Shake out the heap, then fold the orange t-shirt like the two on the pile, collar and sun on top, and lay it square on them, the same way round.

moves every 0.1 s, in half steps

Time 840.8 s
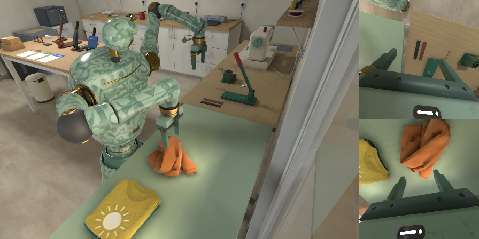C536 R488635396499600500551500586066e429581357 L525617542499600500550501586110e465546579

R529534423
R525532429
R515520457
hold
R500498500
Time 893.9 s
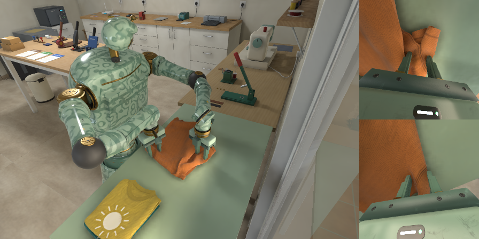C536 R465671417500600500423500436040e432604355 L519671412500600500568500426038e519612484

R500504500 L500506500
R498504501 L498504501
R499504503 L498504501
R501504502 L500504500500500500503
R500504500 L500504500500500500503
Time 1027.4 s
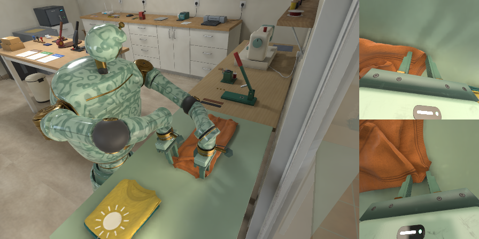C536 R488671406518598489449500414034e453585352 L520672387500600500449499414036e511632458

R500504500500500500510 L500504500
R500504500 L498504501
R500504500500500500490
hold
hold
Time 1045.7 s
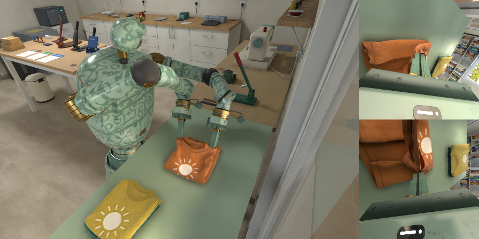C536 R496651421488577437460438432003e471566406 L529651402473579444460438432002e539617504

B500539500
B500528500
B500516500
hold
hold
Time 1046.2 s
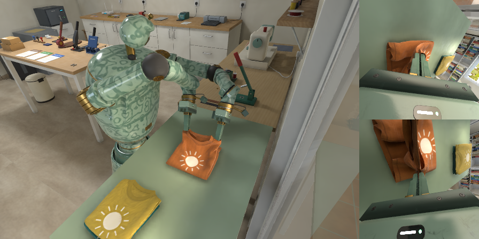C536 R503651432488577437460438432003e478566418 L535651413473579444460438432002e546617515

hold
hold
hold
hold
hold
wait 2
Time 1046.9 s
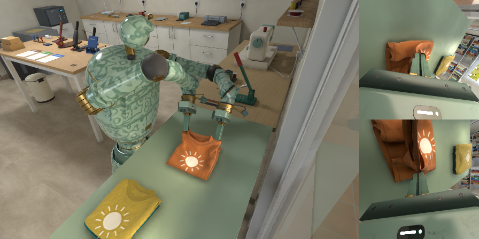C536 R502651432488577437460438432003e477566418 L535651412473579445460439432002e545617515

hold
R500510506499502503500 L500510506498500501500
R503520512498502505500e516528513 L502520514496500502500
R506526515496502506500e519540505 L504526516494500502500
R503526514498504505500e519542505 L503526514495500504500
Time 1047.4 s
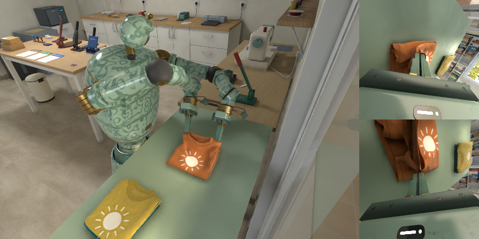C536 R503654434485575436461436434003e480571419 L536654415472577443460437434002e545620518

R503526512497502503500e517542506 L503526512495500504500e500514511
R505526511495502504500e516544507 L505526511494500502500e497524519
R505526511495502504500e515542509 L505526511494500502500
R504528509494500502500e512540508 L505528511494500502500
R503528507494498502500e511542506 L504526509494500502500
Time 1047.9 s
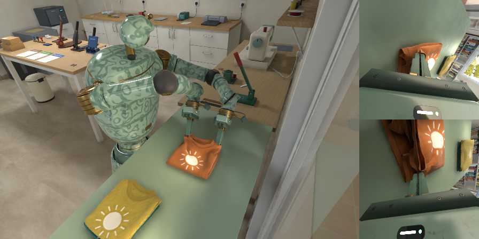C536 R505662436481572434462432437003e484583421 L537662418470574439462432437002e544627523

R501526508e510538509 L503524507494500502500
R500516506498500501500e505520507 L502516504
Re502506504
hold
R499498498
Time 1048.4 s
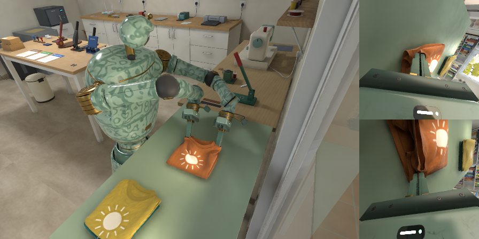C536 R505666438481571432463431438003e486588422 L537665418469572438463430438002e544630525

hold
hold
R500498504502500499513 L502498504506498498515
R502498510507502497514 L506498509509498496500
R505498513512502493500 L507498512512500493500
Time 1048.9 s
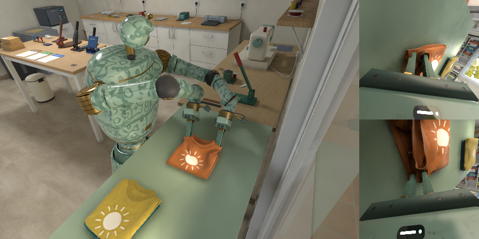C536 R506665439481574435462434436017e486588421 L538666420471575441462434435017e544628524

R509496516514500492500 L508498514514500492500
R509496518514498492500 L506496515516500491500
R508498519516500491500 L508496519516500491500
R510498520516500491500 L510498520516502491500
R509498518514500492500 L509500518514502492500
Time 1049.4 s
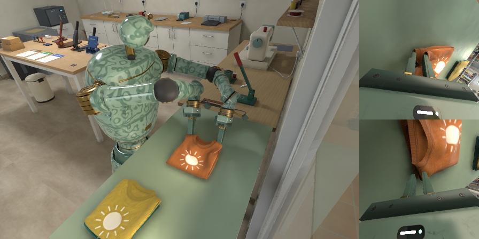C536 R509665443488583446457447427017e485588416 L541665424477585452457447427017e546622523

R505500513509500494500 L505498511509500494500
hold
hold
R500498500 L500500500
hold
R496488502506494500505 L502490499506494500505
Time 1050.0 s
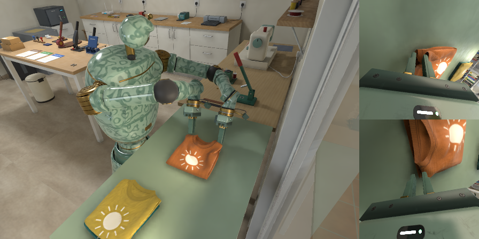C536 R509665444489585448456449426017e485589415 L542665425479586454456450425017e546621523

R493472503516484498500 L506472500516486502500
R488460503523478497503 L507460497523480504503
R486460503524476497500 L507460495526478505500
R489466505523476497503 L507466497526478505503
R490472502520474501500e481494454 L507474497523476504500
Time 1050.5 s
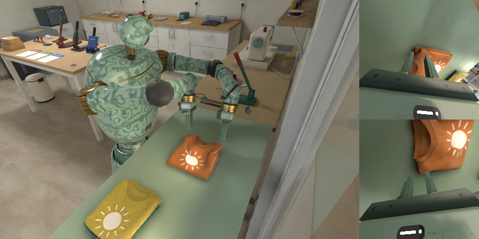C536 R507656445500593464471466411028e480583402 L544657425483594469472465411028e546609514

R489478500512472502500e484498461 L506478498520474502500
R490482496505470502500e487488477 L503480497516470502500
R490484496502468504503e488480486 L502484495514468503503
R490484496500468504500e489482489 L502484495512468504500
R490484496499468503500e489484489 L501484493512470504500
